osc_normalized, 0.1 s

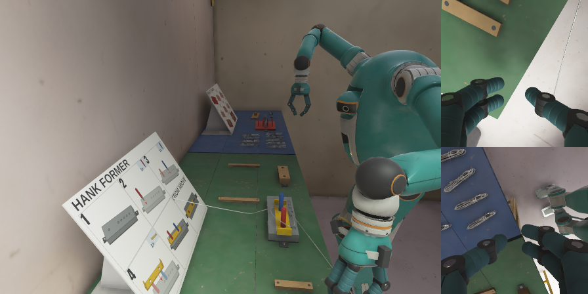R 300 -222 190, 0 0 -100, -94 34 0, 16, tips 0 -17 145, 12 16 147, -12 16 147. L 315 769 59, 9 19 -98, -91 -37 -16, 24, tips 0 21 146, 12 -20 147, -12 -20 147. Base. Camera 488 1163 494, 14 -93 -33, -99 -14 -3

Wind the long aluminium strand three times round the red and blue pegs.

[0.000, 0.000, 0.000, 0.000, 0.000, 0.000, 0.74, 0.000, 0.000, 0.000, 0.000, 0.000, 0.000, 0.000, 0.000, 0.000, -0.083, -0.043, -0.055, 0.000, 0.000, 0.000, 0.62, 0.000, 0.000, 0.000, 0.000, 0.000, 0.000, 0.000, 0.000, 0.000, 0.000, 0.000, 0.000]
